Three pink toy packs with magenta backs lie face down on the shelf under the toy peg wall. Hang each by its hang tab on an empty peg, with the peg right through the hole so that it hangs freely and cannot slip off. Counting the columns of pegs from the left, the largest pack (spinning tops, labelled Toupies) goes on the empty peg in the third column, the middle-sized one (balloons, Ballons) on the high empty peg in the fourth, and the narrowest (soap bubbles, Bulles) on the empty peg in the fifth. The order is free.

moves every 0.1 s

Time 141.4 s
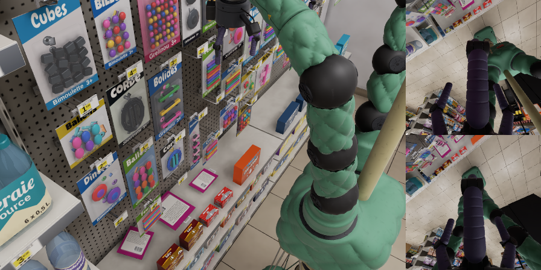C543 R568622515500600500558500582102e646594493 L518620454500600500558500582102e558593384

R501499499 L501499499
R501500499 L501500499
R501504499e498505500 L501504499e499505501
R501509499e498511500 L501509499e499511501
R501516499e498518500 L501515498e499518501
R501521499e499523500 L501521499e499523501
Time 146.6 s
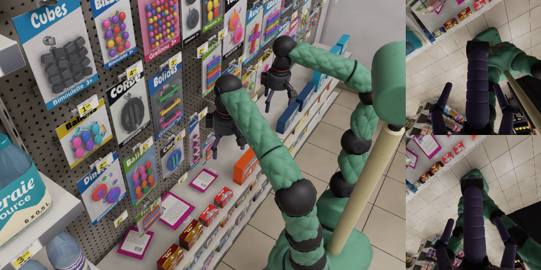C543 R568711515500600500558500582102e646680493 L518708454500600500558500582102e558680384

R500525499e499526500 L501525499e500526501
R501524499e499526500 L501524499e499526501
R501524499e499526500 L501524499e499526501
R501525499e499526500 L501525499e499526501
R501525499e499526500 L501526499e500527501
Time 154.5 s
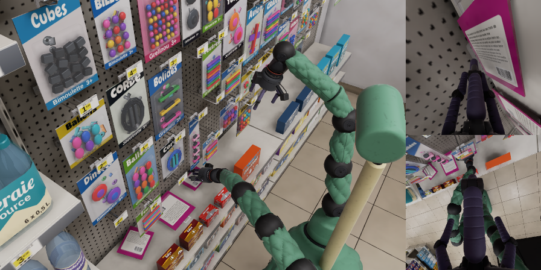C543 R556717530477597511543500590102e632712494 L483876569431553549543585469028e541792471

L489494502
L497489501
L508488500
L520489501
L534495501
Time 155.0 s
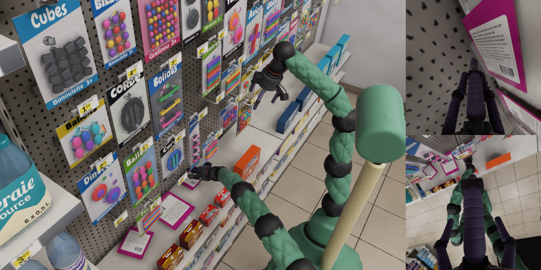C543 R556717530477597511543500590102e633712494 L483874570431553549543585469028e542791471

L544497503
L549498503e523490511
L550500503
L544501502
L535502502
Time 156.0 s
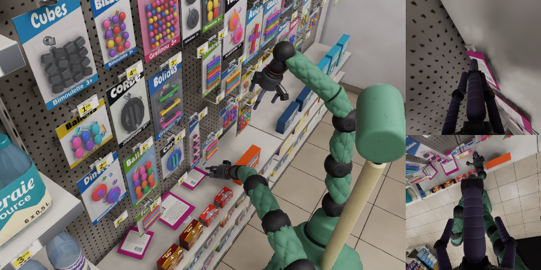C543 R556717530477597511543500590102e633712494 L508875573431553549543585469028e555786476

hold
L500507500
L499516501500500499500
L499524501
L499524500
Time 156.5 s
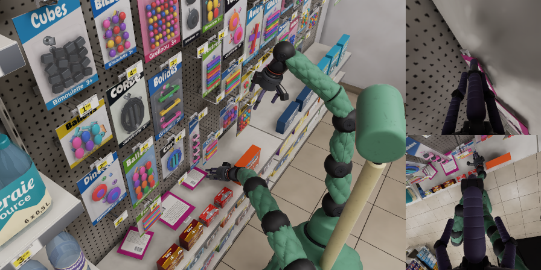C543 R556717530477597511543500590102e633712494 L508880574431553549543585469028e555790477

L499519499
L500515499
hold
L500503499
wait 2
L500499499
L499498500
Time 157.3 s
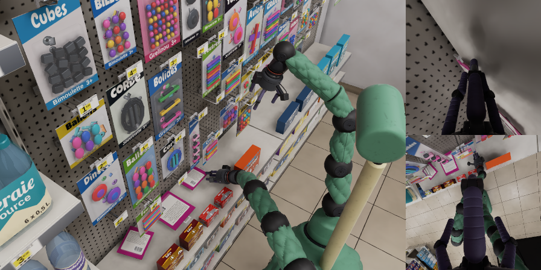C543 R556717530477597511543500590102e633712494 L508885574431553549543585469028e555796477

L495497502
L491497505
L488497507
L489498507
L493498505
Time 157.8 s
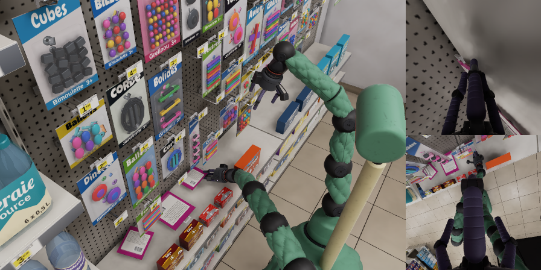C543 R556717530477597511543500590102e633712494 L504885576431553549543585469028e554798478

hold
hold
L500498499500500500472
hold
hold
hold
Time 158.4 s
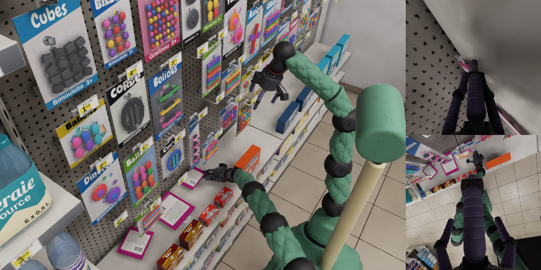C543 R556717530477597511543500590102e633712494 L504885577431553549544584469019e554799478

hold
hold
hold
L500498498
L500496498
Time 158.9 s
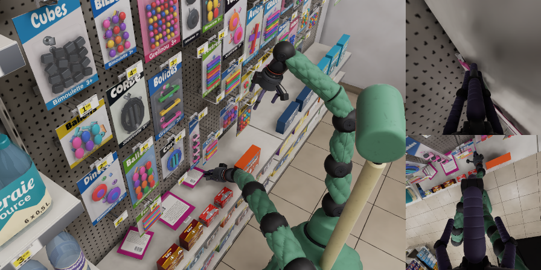C543 R556717530477597511543500590102e633712494 L504885577431553549543585469010e554799478

L500493498
L500490498
L500487498
L500485498
L500488498
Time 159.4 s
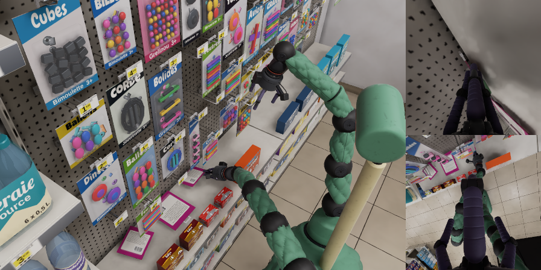C543 R556717530477597511543500590102e633712494 L504881576431553549543585469009e553796477

hold
hold
hold
L504491495501500496500
L509483490501501492500
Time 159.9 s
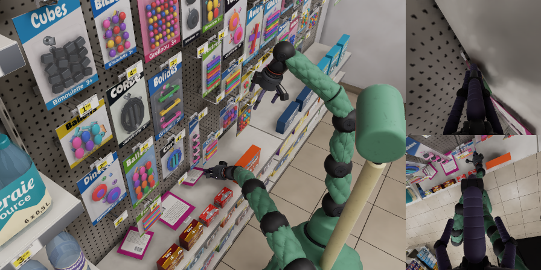C543 R556717530477597511543500590102e633712494 L504879576432554550544584470008e553794477

L515470484502502487500
L519462478503503482500
L523454473504504479500
L524447470506504477500
L525443468506505477500
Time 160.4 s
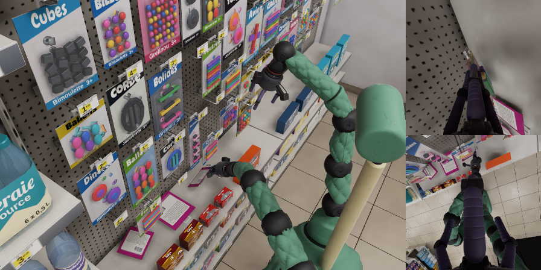C543 R556717530477597511543500590102e633712494 L513863567450565557563572472007e549769468

L526441467507505477500
L526441467508506477500
L526440467509507477500
L525438469509507477500
L524436471510507478500
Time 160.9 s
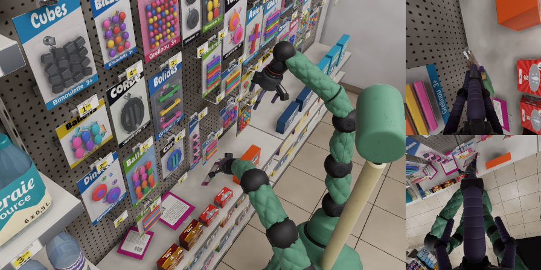C543 R556717529477597511543500590102e633712494 L524839554477569568581553474007e546744447

L521433475512507479500
L518430478513507480500
L513428481514506481500
L510427483515505482500e504485451
L507426485516504482500e505490455
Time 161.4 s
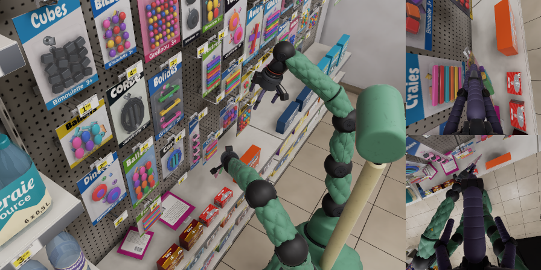C543 R556717530477597511543500590102e633712495 L530812547500558582591534476007e548733425

L505425485516503482500e505492459
L502424484516502481500
L501424483515502480500
L500425482515501480500
L498425481515501480500
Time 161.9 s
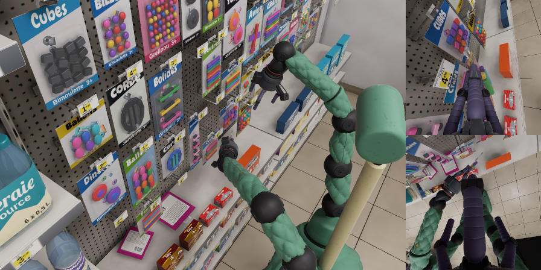C543 R556717529477597511543500590102e632712495 L532782540515536592597514479007e550728409

L496425481515501481500
L493425481516501483500
L487426483516499486500
L483430486517497490500
L479440491515495494500
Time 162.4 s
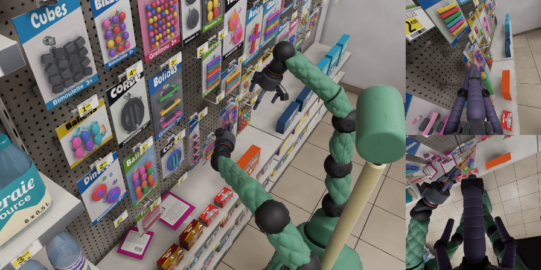C543 R556717529477597511543500590102e632712495 L527753533519511598598498481007e552724398

L479453495513495498500
L483468498509495500500
L488479500506496501500
L493488500504497501500
hold
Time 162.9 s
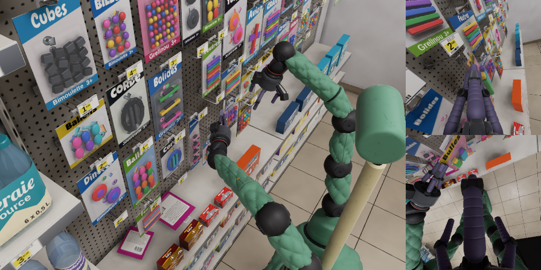C543 R556717529477597511543500590102e632712495 L521742533513500599599500487007e552724396

hold
hold
hold
L500499499502501497500
L500500500504502494500e497508506
L499501500506503491500
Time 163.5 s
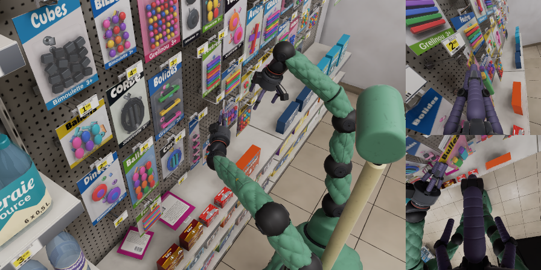C543 R556717529477597511543500590102e632712495 L521742533514497599599496486007e552724397

L499501500507504491500
L499501500507504491500
L498501500507504491500
L496501502
L492499504
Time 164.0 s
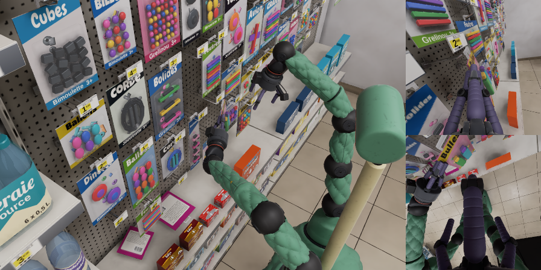C543 R556717529477597511543500590102e632712495 L520743534518486597597486480007e549728400

L490498507501500499500
L489498508
L489499508
L489499508
L487499509
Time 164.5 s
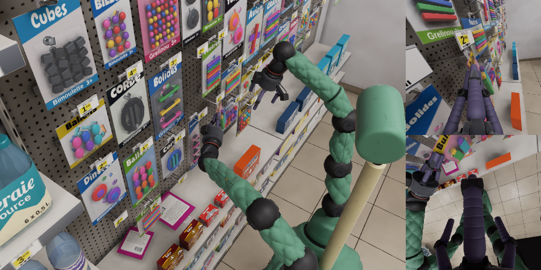C543 R556717529477597511543500590102e632712495 L515743537518486597597486480007e546729404

L485499510
L485501510
L486501509
L491501506
L495499503
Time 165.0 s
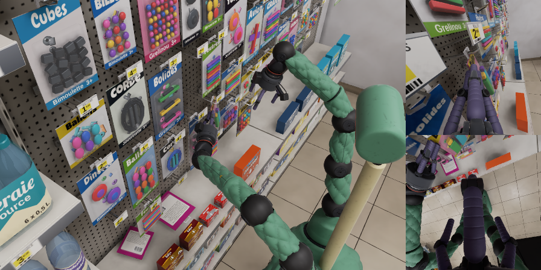C543 R556717529477597511543500590102e632712495 L509744541518486597597486480007e542731409

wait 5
L501499499
hold
hold
L501499499500500500517
L501500500
L501500499
hold
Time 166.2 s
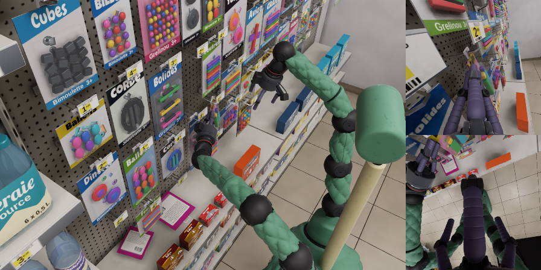C543 R556717529477597511543500590102e632712495 L509744542518486597597486480007e542732409

L500499496
L499499493
L498500488
L499501482
L504501476
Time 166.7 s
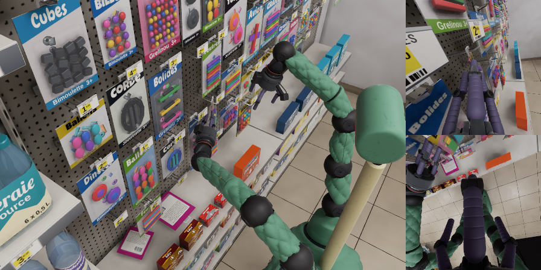C543 R556717529477597511543500590102e632712495 L508745539518486597597486480024e542731407

L512500471
L522500467
L530499465
L535500464
L535499467
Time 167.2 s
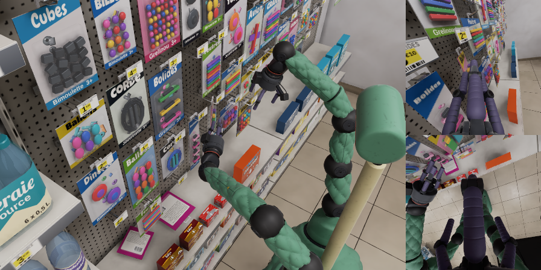C543 R556717529477597511543500590102e632712495 L517746526517486598597486481024e550727395

L525499477
L514499487
hold
hold
hold
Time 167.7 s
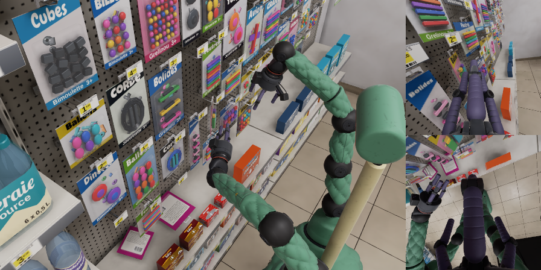C543 R556717529477597511543500590102e632712495 L523746520517486597597486481024e554726389

hold
hold
hold
hold
hold
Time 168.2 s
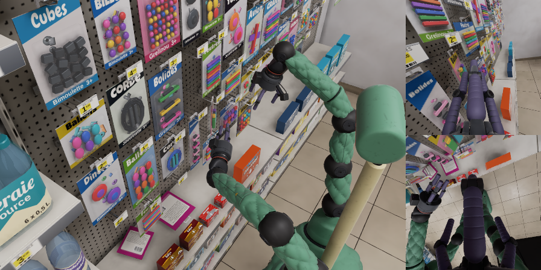C543 R556717529477597511543500590102e632712495 L523746520518486597597486480024e554726389

hold
hold
hold
R500494498500497503500 L495510498498497503504
R498489496501493506500 L488524496497493507500
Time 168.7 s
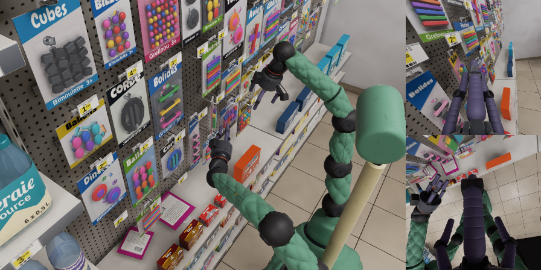C543 R556717529476596511542500591102e632712495 L523746520517486598597486481024e554726389

R496482494501489509500 L479542493494489511500e500509498
R494477492502485511500 L474552490493487514500e500513498
R493474491502483512500 L470559488491485516500
R493473491502482513500 L469562488491485518500
R493473491502482513500 L468562488490485518500
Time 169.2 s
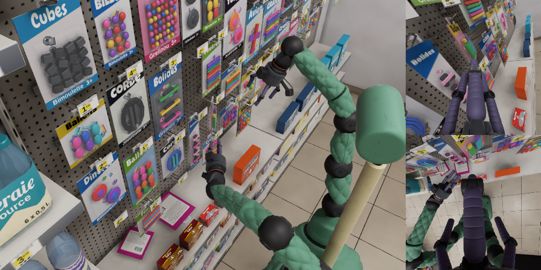C543 R553708527461592506523503597102e634712494 L513767517501498600600504499028e554731388

R493473491502482513500 L467563487489486518500
R494473490502483513500 L467562487489486517500
R494473490502483513500 L467563486488487517500
R494475490502484513500 L468563486488487516500
R494477491502485512500 L467562486487487516500e496527509
